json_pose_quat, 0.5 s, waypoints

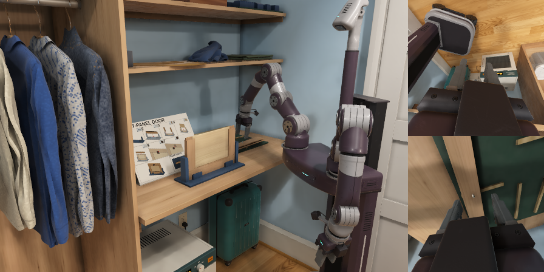R 177 -620 976, 4 -16 -99, 43 -89 17, 64. L 248 382 817, -2 -33 -94, 100 8 -5, 40. Base. Camera 860 1173 1514, -23 -93 -28, -97 24 -1
{"right": {"position": [0.177, -0.620, 0.976], "rotation": [0.084, 0.972, 0.221, 0.003], "gripper": 0.064}, "left": {"position": [0.248, 0.382, 0.817], "rotation": [0.103, 0.664, 0.729, -0.131], "gripper": 0.040}, "base": [0.000, 0.000, 0.000]}

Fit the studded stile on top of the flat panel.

{"right": {"position": [0.170, -0.620, 0.925], "rotation": [0.000, 0.975, 0.220, -0.027]}, "left": {"position": [0.248, 0.381, 0.817]}}
